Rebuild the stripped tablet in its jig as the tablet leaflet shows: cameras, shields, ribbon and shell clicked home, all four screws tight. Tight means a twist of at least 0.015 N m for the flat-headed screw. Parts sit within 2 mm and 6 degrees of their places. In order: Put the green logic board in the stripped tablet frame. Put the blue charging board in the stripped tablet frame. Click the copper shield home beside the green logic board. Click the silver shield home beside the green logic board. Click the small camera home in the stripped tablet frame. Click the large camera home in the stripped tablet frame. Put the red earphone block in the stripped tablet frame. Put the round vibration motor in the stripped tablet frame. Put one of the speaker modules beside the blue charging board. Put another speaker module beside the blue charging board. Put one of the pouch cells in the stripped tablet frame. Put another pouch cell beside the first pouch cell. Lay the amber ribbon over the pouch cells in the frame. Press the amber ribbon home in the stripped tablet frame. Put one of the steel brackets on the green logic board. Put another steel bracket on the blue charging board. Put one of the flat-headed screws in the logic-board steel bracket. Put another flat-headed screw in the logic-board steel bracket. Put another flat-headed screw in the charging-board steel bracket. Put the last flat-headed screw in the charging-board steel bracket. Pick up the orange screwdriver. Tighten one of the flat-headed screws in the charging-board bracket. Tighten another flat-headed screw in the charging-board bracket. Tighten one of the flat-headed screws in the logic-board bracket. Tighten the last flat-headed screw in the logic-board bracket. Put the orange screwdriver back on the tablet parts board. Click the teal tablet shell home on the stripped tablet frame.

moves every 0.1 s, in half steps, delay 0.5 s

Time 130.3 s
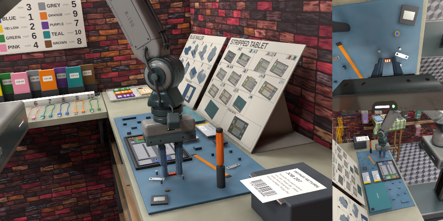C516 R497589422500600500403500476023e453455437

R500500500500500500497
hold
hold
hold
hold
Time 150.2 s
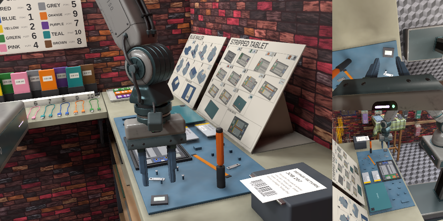C516 R490582396500600500400500491042e451449421

R500512500498500500500
R500524500498502500500
R502524502
R500516500500502498500
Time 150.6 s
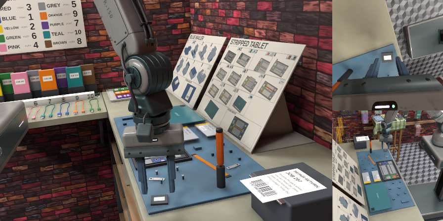C516 R490584395500600500400500499042e452450421

R500508500
R500504500
hold
R500502500500500500493
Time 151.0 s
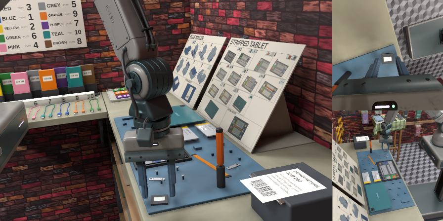C516 R490588395500600499400500500042e454452421

hold
R500500500
hold
R500498500500500500495
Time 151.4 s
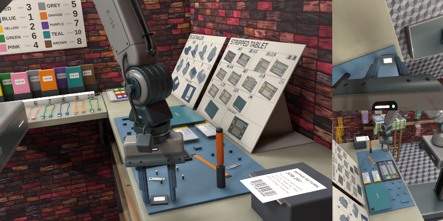C516 R490589395501600499400501500042e454453420

hold
R500500500
hold
hold
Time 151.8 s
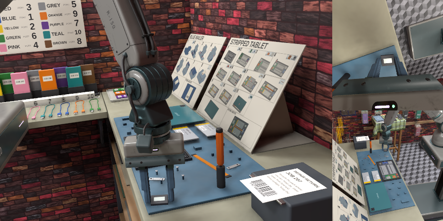C516 R490589395501600499400501500035e454453420

R500484500
R498468504500494502500
R494460524500468502500
R490462547500440502500
R486474565500422502500
R485488575500416504500
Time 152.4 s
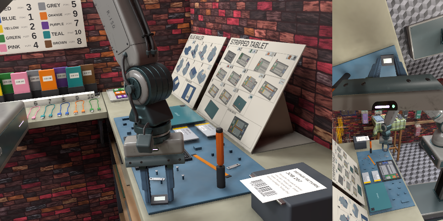C516 R490589395501600499400501500033e454453420

R483498579498414504500
R485500579498414504500
R483500581498414502500
R483500581498414502500
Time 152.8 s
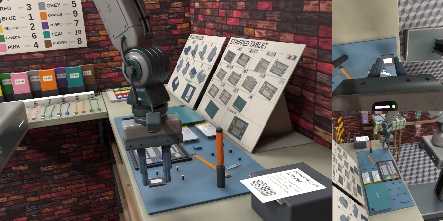C516 R488581404500600499407499464033e448446424

R483500579498414502500
R483504575498416502500
R486512563498428500500
R490518549498440500500
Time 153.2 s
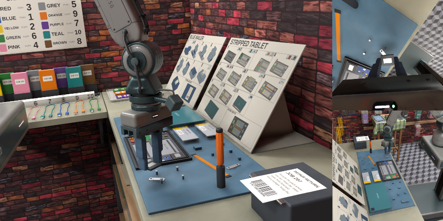C516 R485581418498600497440496420033e445444429

R493520528498458500500
R499516510498474500500
R500510500500488500500
hold
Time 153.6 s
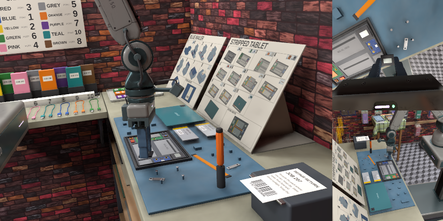C516 R481582436500600494504494400033e443443438

hold
hold
R500508500
R500514500
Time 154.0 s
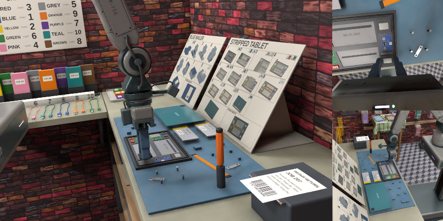C516 R481585440502600493526493404033e444445440

R500514500
R500508500
R500504500
R500504500
hold
